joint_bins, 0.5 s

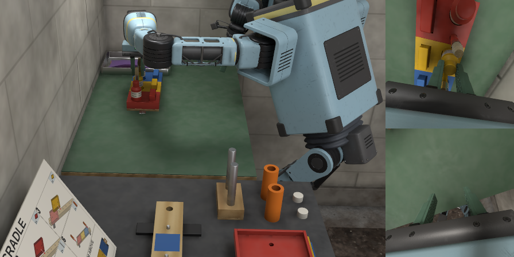R joints 121 -9 -85 111 -100 91 -95, 299 140 141, 21 15 -97, 57 -82 0, 54. L joints 120 58 -93 92 -89 90 -12, 537 367 104, 1 0 -100, 72 69 1, 23. Torso joints 408. Base. Camera -816 1535 898, 58 -64 -50, -73 -68 3

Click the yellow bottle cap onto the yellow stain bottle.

128 128 128 128 128 128 128 126 127 128 128 128 127 126 128 2 128 128 128 128
